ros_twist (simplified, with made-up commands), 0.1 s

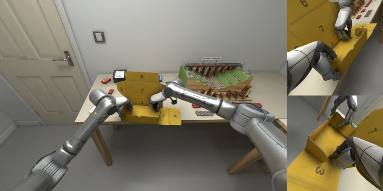R 682 -100 868, 4 -7 -100, 19 98 -6, 0, tips 17 41 134, 23 55 134, 6 54 133, -12 53 130. L 627 90 904, -3 -14 -99, -82 57 -5, 56, tips 13 -13 134, 25 -86 135, 6 -87 135, -11 -88 131. Base. Camera 135 -2 1480, 75 -2 -66, -2 -100 0

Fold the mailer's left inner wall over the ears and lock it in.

right_twist: {linear: {x: 0.000, y: 0.000, z: 0.000}, angular: {x: 0.00, y: 0.00, z: 0.00}}
right_gripper: {position: 0.000}
right_thumb: {thumb_x: 0.000, thumb_y: 0.000, thumb_z: 0.000}
right_index: {index_x: 0.000, index_y: 0.000, index_z: 0.000}
right_middle: {middle_x: 0.000, middle_y: 0.000, middle_z: 0.000}
right_ring: {ring_x: 0.000, ring_y: 0.000, ring_z: 0.000}
left_twist: {linear: {x: -0.006, y: 0.000, z: -0.009}, angular: {x: 0.29, y: -0.05, z: -0.03}}
left_gripper: {position: 0.055}
left_thumb: {thumb_x: -0.004, thumb_y: -0.014, thumb_z: -0.002}
left_index: {index_x: 0.000, index_y: 0.000, index_z: 0.000}
left_middle: {middle_x: 0.000, middle_y: -0.008, middle_z: 0.010}
left_ring: {ring_x: 0.000, ring_y: 0.000, ring_z: 0.000}
cmd_vel: {linear: {x: 0.000, y: 0.000}, angular: {z: 0.00}}
